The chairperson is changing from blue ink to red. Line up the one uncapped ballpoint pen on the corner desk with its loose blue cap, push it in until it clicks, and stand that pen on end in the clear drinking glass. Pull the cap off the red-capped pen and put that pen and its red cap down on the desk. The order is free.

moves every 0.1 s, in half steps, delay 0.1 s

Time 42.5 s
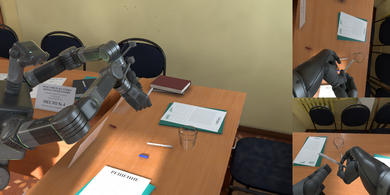C527 R495663555511578561582528449000t517537606i519554608m507545563r490543556l478542551e440631466 L495652565558548434490424436011t517472606i517434608m506457574r490460566l479461559e406636627

L509514487492494502500e506502484
L515520480492492502500e506500476
L517518479492494502500e507502471
L515514480
L513510484498498500500
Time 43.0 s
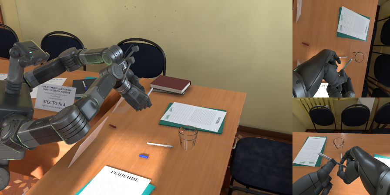C527 R495663555511578561582528449000t517537606i519554608m507545563r490543556l478542551e440631466 L499656562560545434494420440011t517472606i517434608m506457574r490460566l479461559e407636623

L506506490
hold
L498498500
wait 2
Lt500495500i500505500
hold
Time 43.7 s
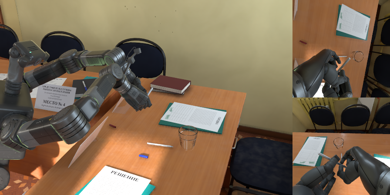C527 R495663555511578561582528449000t517537606i519554608m507545563r490543556l478542551e440631466 L500658560561545434494420440011t517472606i517434608m506457574r490460566l479461559e408637619

Li500505500
Ri502492495 Li501505500
Lt500499500i501505500
Lt500499500i501505500
Lt500497500i500505500
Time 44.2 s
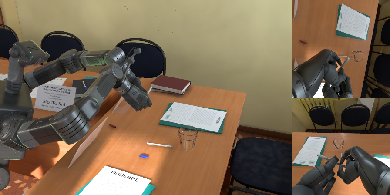C527 R495663555511578561582528449000t517537606i520554608m507545563r490543556l478542551e440631466 L500658560561545434494420440002t517466606i519442608m506457574r490460566l479461559e408637619

Lt500497500i500505500
Lt500497500i500505500
Lt501498498i501503497r500500499
Lt501495496i501506495m500500497r500500497l500500498
Lt501492495i502508494l501500497
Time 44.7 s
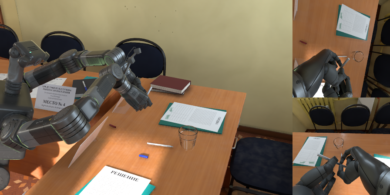C527 R495663555511578561582528449000t517537606i520554608m507545563r490543556l478542551e440631466 L500658560561545434494420440000t518465607i519446608m506457574r490460566l479461559e408637619

Lm500500497r500500497
Lt501491496i502509495m500500497r500500497l501499497
Lm500500497r500500497
Lt501491496m500500497r500500497l500500498
Lm500500497r500500497l500500498
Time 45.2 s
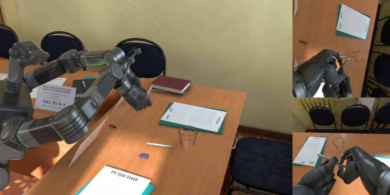C527 R495663555511578561582528449000t517537607i520554608m507545563r490543556l478542551e440631466 L500658559561545434494420440000t518464606i522448607m507457568r490460561l479460555e408637619

Rt501505498i500494496
Rt501502499i500498499 Lm500500497r500499498l500499498
Rt500499500i500501500
Rt500499500
Rt500498500i500503500m500500501 Lt502491496m500499499r499499499l500499499
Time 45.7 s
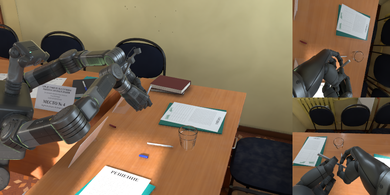C527 R495663555511578561582528449000t518536607i520554608m507545563r490543556l478542551e440631466 L500658560561545435494420440000t517463606i522448608m507457564r490459558l479459552e408637619

Rt500492501i499510500m500499505r500497503l500499501
Rt500492501i498511500m500498507r500498506l501498505
Ri498508500m500499508r500499505l501499504 Lm500499499r500499499
Rt500498499r500500503l501499506
Rt500500499i499501500m500500503r500500502
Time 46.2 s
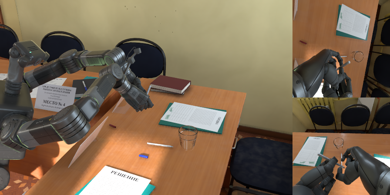C527 R495663555511578561582528449012t517528608i518565608m507544571r490541561l478540555e440631466 L500658560561545434494420440000t517463605i522448608m506455563r490458556l478458551e408637619

Rm499500502r500500502l501499503
Rr500500502l500500502
Rm500500501r500500502l500500501
R498496500r500500502
Rr500500502 Lt504492496i499509494r500499499
hold
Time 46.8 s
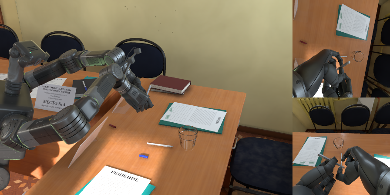C527 R495663555511578561582528449012t518528607i518566608m506543574r490540565l478539559e440631466 L500658560561545434494420440000t517463605i522448608m506455563r490458556l478458551e408637619

R496496501 L497496503
R495492495502504500500 L491492506i502507496
R495486487505510503500 L485486514
R494486483510520506500 L477476522500500498500
R494488485515528509500 L472468528i500509494e481476532
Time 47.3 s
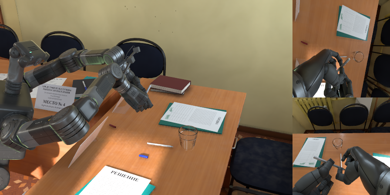C527 R495662554513577562580529448012t518528607i518566608m506543574r490540566l478539559e439631465 L499657561561545434494420440000t519463606i522447608m507455563r490457556l478458551e408636621

R493494487517532510500 L468458535e475464533
R493496487518534512500 L464450538e473462532
R492498485518534512500 L462446538i502508495
R495500487518536512500 L464446536
R495502489518536512500 L471452530
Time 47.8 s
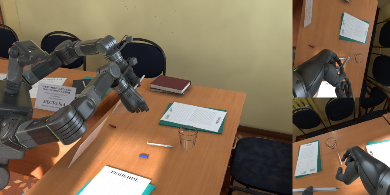C527 R494660550525569568559545433012t518528607i518566608m506543574r490540566l478539559e438630464 L491646570561544434494420440000t519463605i520447608m507455563r490457556l478458551e402629630

R493502489518536512500e502504501 L475460525
R493502489518534512500e504508499 L480470519
R495502489518534512500 L485478514
R496504491518536512500 L491488506i499509494
R494506491518536512500 L495494503
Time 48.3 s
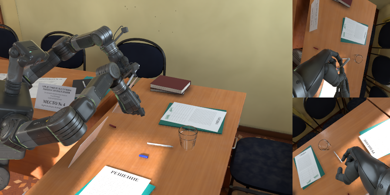C527 R494661547537562569534559427012t518528607i518566608m506543574r490540566l478539559e438631463 L487638574561544434494420440000t519463605i521447608m507455563r490457556l478458551e398625634

R494506493518534512500
R494504493518534512500
R496504491518536512500 Li498510493
R494506491518536512500
R494508493518534514500e506510500
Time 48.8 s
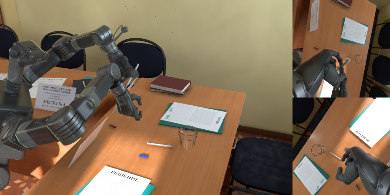C527 R494663545553557563502574432012t518528607i518566608m506543574r490540566l478539559e437630463 L487638575561545434494420440000t519463605i521448608m507455563r490457556l478458551e398625634

R496508493518534514500 Lt502492497i501508495
R496508493518534512500
R497506495518534512500
R495506495516534513500
R495508495516536514500
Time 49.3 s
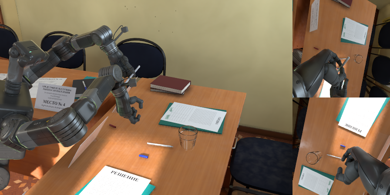C527 R494665542564554554475582448012t518528607i518566608m506543574r490540566l478539559e438632463 L487638575561545434494420440000t520464606i519447608m507455563r490457556l478458551e398625634

R497508495516536514500
R497508495518536512500
R496510493518534512500
R496510493518534512500e505514497
R497508495516534514500
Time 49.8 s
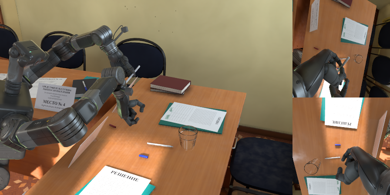C527 R494668540573555541453583471012t518528607i518566608m506543574r490540566l478539559e438632463 L487638575561545434494420440000t520464606i519447608m507455563r490457556l478458551e398625634

R497508495516536514500
R499508494516536514500
R499510494516534513500
R499510494516534513500
R497510495516534513500
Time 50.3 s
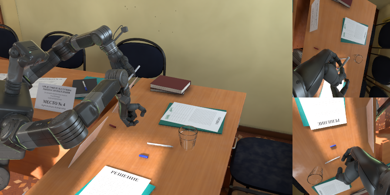C527 R494671538576559528440580496012t518528607i518566608m506543574r490540566l478539559e438633462 L487638575561545434494420440000t520464606i519447608m507455563r490457556l478458551e398625634

R497510495518536514500
R499510494516536514500
R500512494516536514500e505514497
R499512496516534514500
R499512494516534514500 Lt500492496
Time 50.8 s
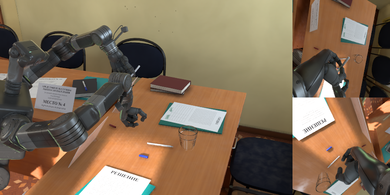C527 R494675536574566512434569529012t518528607i518566608m506543574r490540566l478539559e438635461 L487638575561545434494420440000t520464606i519447608m507455563r490457556l478458551e398625634

R499510494516536513500
R500512494516536513500
R500512494516534514500
R501512496516534514500
R501512496516536514500
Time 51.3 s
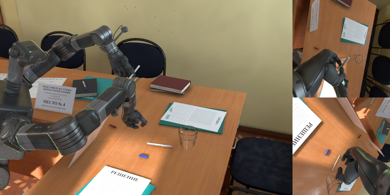C527 R494679534567574500439555557012t518528607i518566608m506543574r490540566l478539559e438637459 L487638575561545434494420440000t519464606i519447608m507455563r490457556l478458551e398625634

R500512494516536514500e499516490
R500512494516536513500e499518488
R500514494516534513500
R500514494514534513500
R500516494516536514500
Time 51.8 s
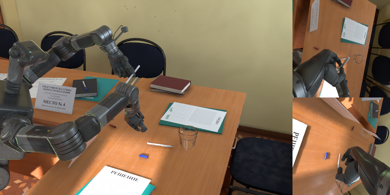C527 R495683532556582491454540580012t518528607i518566608m506543574r490540566l478539559e438640457 L487638575561545434494420440000t519464606i519447608m507455563r490457556l478458551e398625634

R500514494516536514500
R500516494516536514500
R502516491514536513500
R502518491514536513500
R502518491516534513500
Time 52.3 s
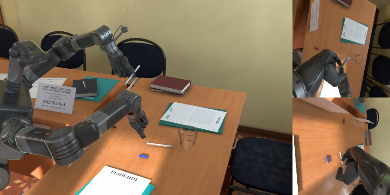C527 R495688530543589487475525593012t518528607i518566608m506543574r490540566l478539559e436642454 L487638575561545434494420440000t519464606i519447608m507455563r490457556l478458551e398625634

R502518493516534514500e497518488
R502518493516536514500e497522486
R502520493514536513500
R500522492516536513500
R500524492516536513500 Lt500492497i502509494
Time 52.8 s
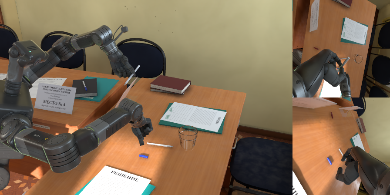C527 R496694528527596488506511599012t517528607i518566608m506543574r490540566l478539559e435646450 L487638575561545434494420440000t519464606i519447608m507455563r490457556l478458551e397625634

R500526494516536513500
R502528493514534513500
R500532494511532512500
R500536494508522508500
R499536496505512503500
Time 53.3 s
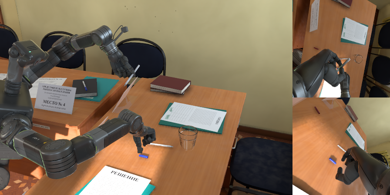C527 R496701526515599494531502595012t517528607i518566608m506543574r490540566l478539559e433650447 L487638575561545434494420440000t518464606i519447608m507455563r490457556l478458551e398625634

R500524498
hold
R496498501500500500500
hold
hold
hold
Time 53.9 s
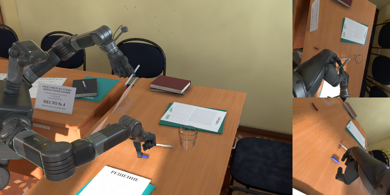C527 R496706526513599495536500593012t518528607i518566608m506543574r490540566l478539559e432651446 L487638575561545434494420440000t518464606i519447608m507455563r490457556l478458551e398625634

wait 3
R499506511
R499516521
R497528530
R498534532e522504521
R498534523
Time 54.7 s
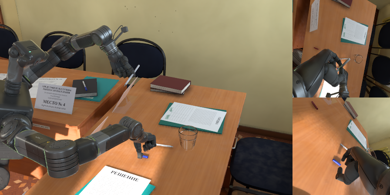C527 R496709529513599495536500593012t518528607i518566608m506543574r490540566l478539559e434650449 L487638575561545434494420440000t518464606i519447608m507455563r490457556l478458551e398625634

R497530513
R497524503
R496518501
R496512501
hold
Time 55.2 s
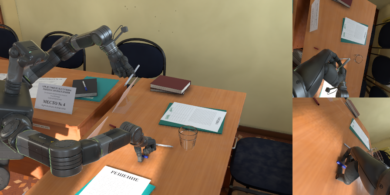C527 R496717532513599495536500593011t517528607i518565607m506543574r490540566l478539559e437652451 L487638575561545434494420440000t518464606i519447608m507455563r490457556l478458551e398625634

hold
Rt500503500i500498501
Rt500505500i500496501 L498498500
hold
Ri500496501
Rt500502500i500496501
